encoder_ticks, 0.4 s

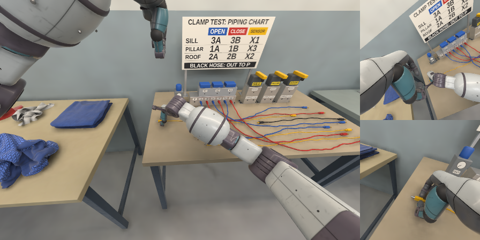R joints 81 21 -56 91 31 -68 63, 848 69 0, 4 34 -94, 100 -1 4, 3, tips 24 40 133, 27 72 135, 9 54 93. L joints 122 29 -56 113 67 -115 70, 655 22 429, 0 0 -100, -100 0 0, 13, tips 24 -34 133, 26 -81 135, 8 -55 93. Torso joints 418. Base. Head -4 40. Camera 227 -6 530, 76 -5 -64, -7 -100 0
2964,2290,1407,3087,2398,1273,2760,3,24,40,133,27,72,135,9,54,93,3433,2373,1416,3334,2809,740,2847,13,24,-34,133,26,-81,135,8,-55,93,418,0,0,2048,2002,2503

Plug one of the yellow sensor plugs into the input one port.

2967,2291,1410,3089,2400,1269,2759,0,24,42,133,28,68,134,9,54,89,3433,2373,1416,3334,2809,740,2847,13,24,-34,134,26,-81,135,8,-55,93,418,0,0,2048,2002,2503
